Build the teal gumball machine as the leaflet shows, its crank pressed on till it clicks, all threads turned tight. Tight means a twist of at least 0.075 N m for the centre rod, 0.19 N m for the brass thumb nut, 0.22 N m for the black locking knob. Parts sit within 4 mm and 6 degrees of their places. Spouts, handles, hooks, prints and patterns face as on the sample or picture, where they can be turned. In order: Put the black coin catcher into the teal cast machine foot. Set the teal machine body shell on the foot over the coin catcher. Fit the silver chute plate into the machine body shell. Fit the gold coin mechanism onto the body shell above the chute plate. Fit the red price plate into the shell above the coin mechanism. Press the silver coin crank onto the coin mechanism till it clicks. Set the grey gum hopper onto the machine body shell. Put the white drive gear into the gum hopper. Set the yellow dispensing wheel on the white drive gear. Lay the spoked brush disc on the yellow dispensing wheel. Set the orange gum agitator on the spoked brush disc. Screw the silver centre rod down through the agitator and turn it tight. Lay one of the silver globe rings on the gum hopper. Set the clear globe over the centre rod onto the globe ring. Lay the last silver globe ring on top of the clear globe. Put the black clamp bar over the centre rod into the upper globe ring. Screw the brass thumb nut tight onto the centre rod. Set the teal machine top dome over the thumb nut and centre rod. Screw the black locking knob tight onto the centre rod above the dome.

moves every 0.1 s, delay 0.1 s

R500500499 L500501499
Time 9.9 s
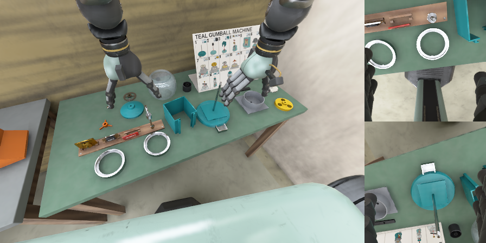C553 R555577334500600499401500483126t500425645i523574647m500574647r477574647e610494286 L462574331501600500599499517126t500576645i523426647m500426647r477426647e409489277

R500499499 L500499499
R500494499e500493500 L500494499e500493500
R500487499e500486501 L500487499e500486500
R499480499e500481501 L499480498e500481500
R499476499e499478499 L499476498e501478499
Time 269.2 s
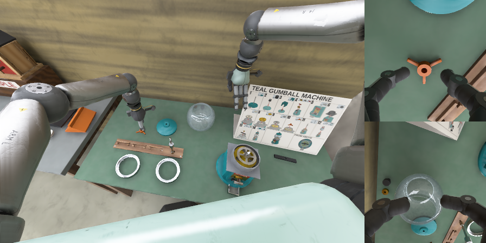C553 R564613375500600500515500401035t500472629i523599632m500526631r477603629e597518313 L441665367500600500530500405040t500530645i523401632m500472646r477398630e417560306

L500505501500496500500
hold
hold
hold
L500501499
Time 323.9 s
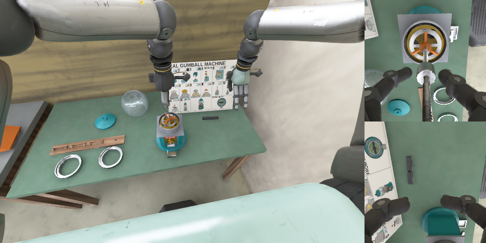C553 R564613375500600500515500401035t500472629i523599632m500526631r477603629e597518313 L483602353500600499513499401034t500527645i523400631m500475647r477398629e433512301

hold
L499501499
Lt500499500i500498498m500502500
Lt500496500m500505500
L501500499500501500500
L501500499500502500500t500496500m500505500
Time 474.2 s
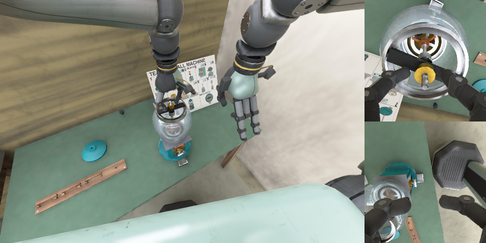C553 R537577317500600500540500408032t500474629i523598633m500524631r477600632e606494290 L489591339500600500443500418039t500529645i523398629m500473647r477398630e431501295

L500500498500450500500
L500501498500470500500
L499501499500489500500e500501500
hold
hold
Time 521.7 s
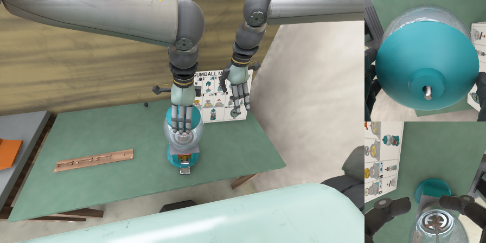C553 R550596354500600500540500408032t500474629i523598633m500524631r477600632e600504304 L502596329501600500512500599126t500576644i523433647m500428647r477433647e438500295

Lt500507497i500489497m500491496r500488497
Lt500504498m500494497
Lt500501499i500495498m500498499
hold
hold
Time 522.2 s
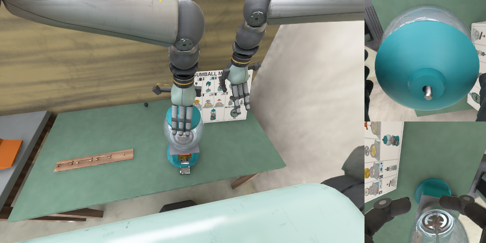C553 R550596354500600500540500408032t500474629i523598633m500524631r477600632e600504304 L502596329501600500512500599126t500581642i523421644m500420644r477421644e438500295

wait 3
L499499499
L499496499
L499491499
L500486498
L500479498
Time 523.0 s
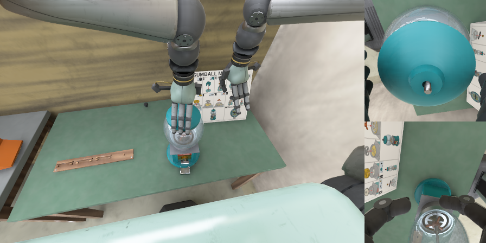C553 R550596354500600500540500408032t500474629i523598633m500524631r477600632e600504304 L502592329501600500512500599126t500581642i523421644m500420644r477421644e438498294

L499471499
L499471499
L500478498
L500486499
hold
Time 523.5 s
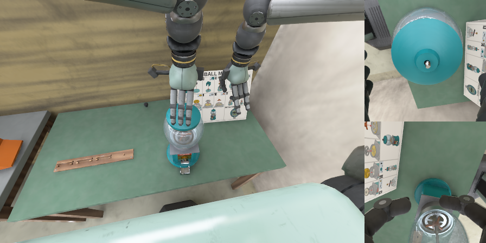C553 R550596354500600500540500408032t500474629i523598633m500524631r477600632e600504304 L502579329501600500512500599126t500581642i523421644m500420644r477421644e438492289

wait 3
Li500499499r500498499
Lt500499501i500492496m500502501r500492496
Lt500497502i500485492m500504502r500485491
Lt500495503i500480488m500505503r500481488
Li500486491
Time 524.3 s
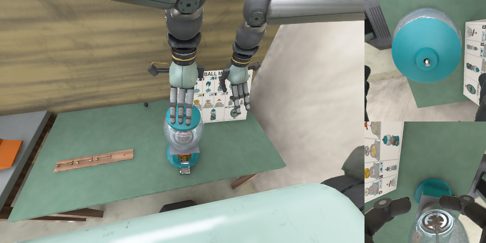C553 R550596354500600500540500408032t500474629i523598633m500524631r477600632e600504304 L502579329501600500512500599126t500580643i523411639m500423645r477411639e438492289

Li500490492
Lt500498501r500495497
Lm500501500r500496497
hold
L496501499t500496500m500504500
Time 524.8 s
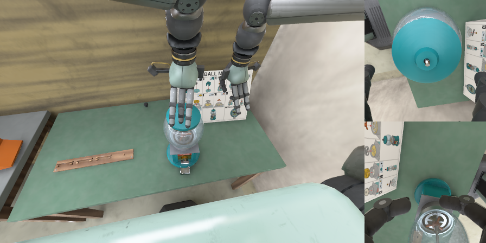C553 R550596354500600500540500408032t500474629i523598633m500524631r477600632e600504304 L502579329501600500512500599126t500576645i523398629m500426647r477398629e438492289

L489503499500498500500t500493500m500507500
L480506499500495500500t500490500m500509500
L471509500500493500500t500489500m500510500
L463512501500492500500t500490500m500511500
L459513501500491500500t500492500m500511500e468504497
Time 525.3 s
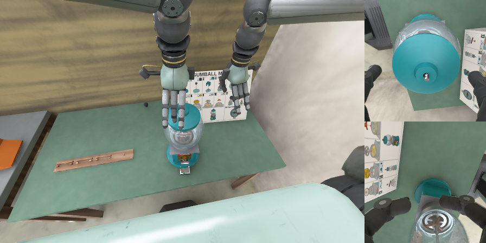C553 R550596354500600500540500408032t500474629i523598633m500524631r477600632e600504304 L492582330501600499504500600109t500564646i523397629m500438647r477397629e427494289

L456513501500490501500t500494499m500511499
L457513501500490501500t500495499m500511499
L460513500500490500500t500494499m500511500
L464511500500491500500t500493499m500511500
L471509500500493501500t500492500m500512501
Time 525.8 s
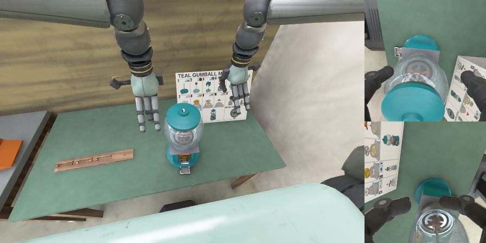C553 R550596354500600500540500408032t500474629i523598633m500524631r477600632e600504304 L469589331501600499485501599084t500556645i523397629m500454646r477397629e410498286

L479507500500495501500t500491500m500512500
L488504500t500491500m500505500
Lt500491500m500505500
Lt500491500m500504500
Lt500491500
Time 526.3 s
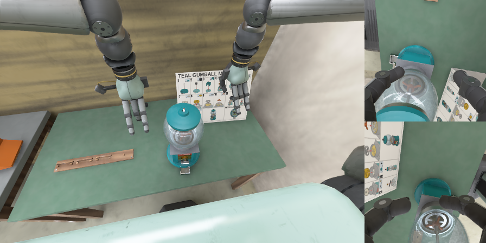C553 R550596354500600500540500408032t500474629i523598633m500524631r477600632e600504304 L461591331500600499479501598061t500544645i523397629m500465647r477397629e406499285

Lt500490500
Lt500496500i500501501m500508499r500502501
Lt500499500i500500501m500501500r500501500
Lt500498500m500499500 B502500500
Lt500497500 B510500500
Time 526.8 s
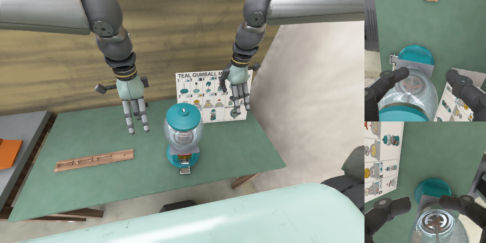C553 R550596354500600500540500408032t500474629i523598633m500524631r477600632e600504304 L461591331500600499479501598048t500537645i523397629m500471646r477399630e406499286

Lr500499500 B520500500
Li500499499r500500501 B530500500
Lr500500501 B538499500
B544499500
B547500500
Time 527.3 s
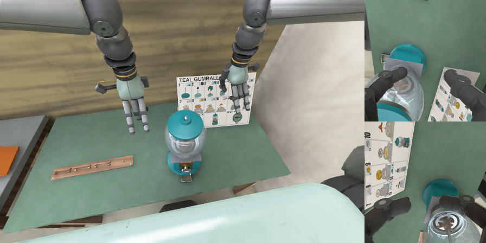C553 R550596355500600500540500408032t500474629i523598633m500524631r477600632e600504307 L461591332500600499479501598048t500534645i523399631m500469647r477397629e406499288

B549500499
Lr500499499 B547499499
B543499500
B538500500
Lr500498498 B530500500
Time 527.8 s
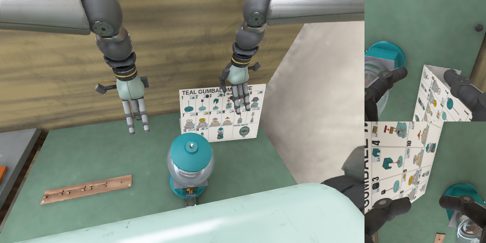C553 R550596354500600500540500408032t500474629i523598633m500524631r477600632e600504305 L461591331500600499479501598048t500534645i523399631m500469647r477399631e405499286

B522500500
B511500500
hold
hold
hold
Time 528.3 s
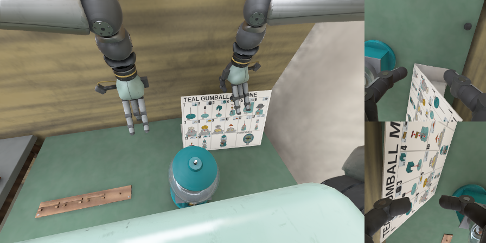C553 R550596354500600500540500408032t500474629i523598633m500524631r477600632e600504304 L461591331500600499479501598048t500534645i523399631m500469647r477399631e406499285

hold
hold
hold
hold
hold
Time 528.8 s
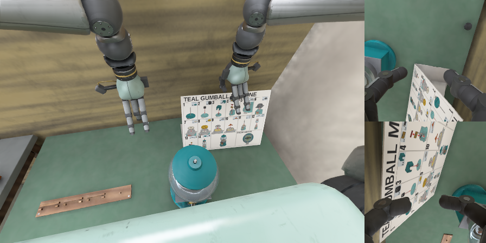C553 R550596354500600500540500408032t500474629i523598633m500524631r477600632e600504304 L461591331500600499479501598048t500534645i523399631m500469647r477399631e406499285

L497508503
L494518509
L492528514
L489536518
L487541520
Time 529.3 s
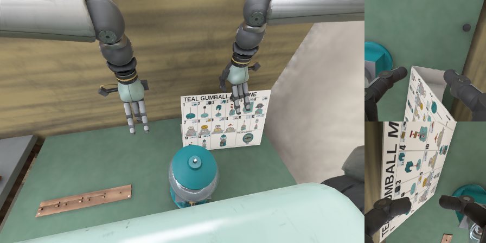C553 R550596354500600500540500408032t500474629i523598633m500524631r477600632e600504304 L458600336500600499479501598048t500534645i523399631m500469647r477399631e406506290

L487543521
L487544522e504525515
L487545523e506524514
L486545523
L486544523501499500500
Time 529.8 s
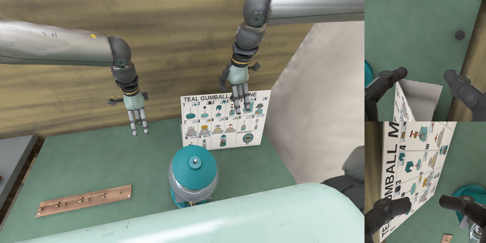C553 R550596354500600500540500408032t500474629i523598633m500524631r477600632e600504304 L451625349500600499479501598048t500534645i523399631m500469647r477399631e409521299

L487543523e504538513
L487544522e505541512
L486545522e505544510
L487542522
L488541521501500500500
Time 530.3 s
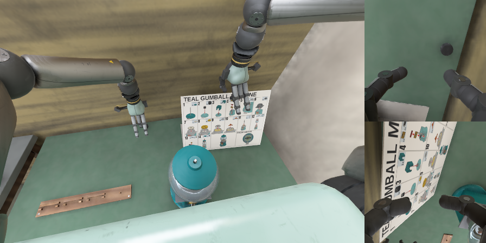C553 R550596354500600500540500408032t500474629i523598633m500524631r477600632e600504304 L443649362500600499478501598048t500534645i523399631m500469647r477399631e414543305

L490537519e517538505
L492528514
L494519509
L497508504
L499502500501500500500
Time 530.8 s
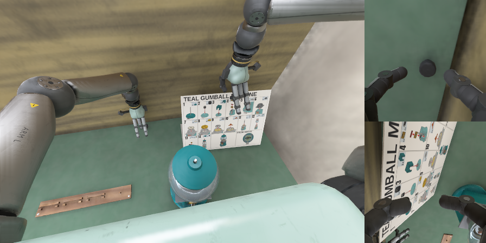C553 R550595354500600500540500408032t500474629i523598633m500524631r477600632e600504304 L438665370500600499478501598048t500534645i523399631m500469647r477399631e421556307

hold
hold
L505504501
L510508502
L510514501
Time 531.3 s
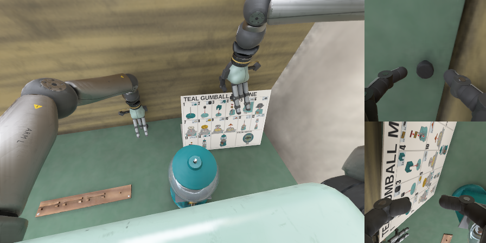C553 R550595354500600500540500408032t500474629i523598633m500524631r477600632e600504304 L440666371500600500478500598048t500534645i523399631m500469647r477399631e424557308

L505517501e513520499
L502517500
L500514499
L500508499
hold
